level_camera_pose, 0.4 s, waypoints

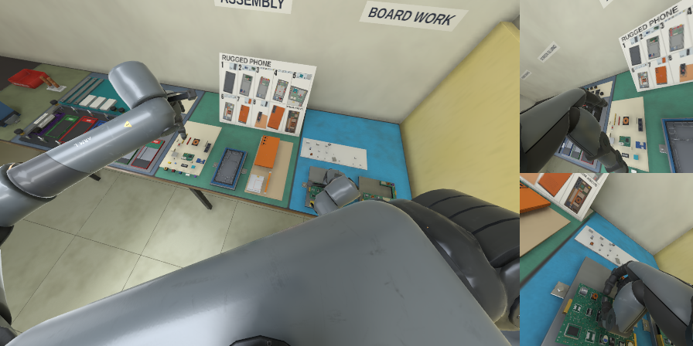R 270 654 293, 0 100 0, 44 0 90, 4, tips 17 32 107, 25 60 109, 6 44 73, -13 40 65. L -253 408 409, 0 100 0, 34 0 -94, 96, tips 17 13 122, 29 -106 123, 6 -107 125, -18 -107 121. Base. Camera 676, 0 88 48, 100 0 0
R567663323500600500544500590004t500500500i500500500m500500500r500500500 L437602352500600500534500406096t500500500i500500500m500500500r500500500 B500500500

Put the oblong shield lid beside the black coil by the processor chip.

R567662323501600501544499590004i500499500m500499502r500500501
